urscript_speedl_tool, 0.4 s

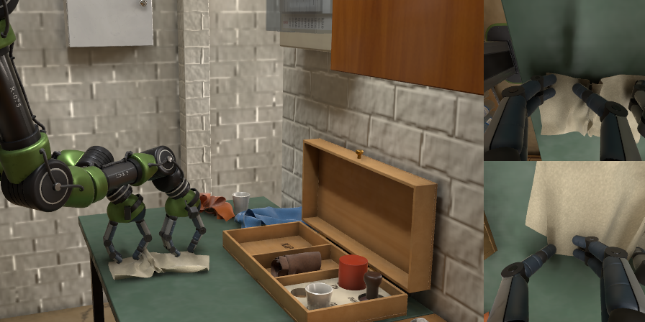R -148 568 1492, -2 100 -1, -87 -3 -49, 24, tips 0 -21 145, 12 20 146, -12 20 147. L -279 568 1447, -2 100 -1, 96 2 26, 24, tips 0 21 145, 12 -20 147, -12 -21 146. Base. Camera 586, 0 23 97, 100 0 0

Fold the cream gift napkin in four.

speedl(in_tool([0.000, 0.000, 0.000, 0.00, 0.00, 0.00]), a=5) # right
rq_move(224) # right
set_thumb([0.000, 0.011, -0.002]) # right
set_index([0.000, -0.012, -0.001]) # right
set_middle([0.000, -0.012, -0.001]) # right
speedl(in_tool([0.001, 0.001, -0.001, 0.00, 0.00, 0.00]), a=5) # left
rq_move(222) # left
set_thumb([0.000, -0.008, 0.001]) # left
set_index([0.000, 0.013, -0.001]) # left
set_middle([0.000, 0.011, -0.001]) # left
set_base([0.000, 0.000, 0.000])
